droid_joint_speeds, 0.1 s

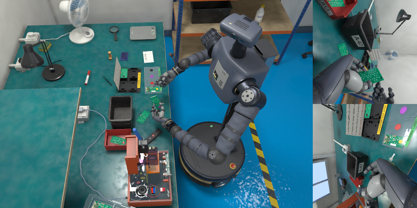R joints -41 26 5 139 15 -32 146, 398 -238 206, 81 59 5, 40 -47 -79, 29, tips 15 16 124, 15 77 125, 6 43 74, -10 40 66, -21 39 59. L joints 45 28 -92 89 33 14 142, 440 -115 155, -22 -94 26, -76 33 56, 19, tips 15 -23 124, 15 -70 125, 7 -45 63, -10 -43 56, -22 -42 51. Torso joints 739. Base. Camera 760 838 1542, -19 -56 -81, -95 32 0

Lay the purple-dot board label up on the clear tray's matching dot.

[0.01, 0.00, 0.00, 0.00, 0.00, 0.00, 0.00, 0.70, 0.000, 0.000, 0.000, 0.000, 0.000, 0.000, 0.000, 0.000, 0.000, 0.000, 0.000, 0.000, 0.000, 0.000, 0.000, -0.46, -0.18, 0.43, 0.03, 0.28, -0.11, 0.00, 0.96, 0.000, 0.000, 0.000, 0.000, 0.000, 0.000, 0.000, 0.000, 0.000, 0.000, 0.000, 0.000, 0.000, 0.000, 0.000, 0.000, 0.000, 0.000, 0.00]
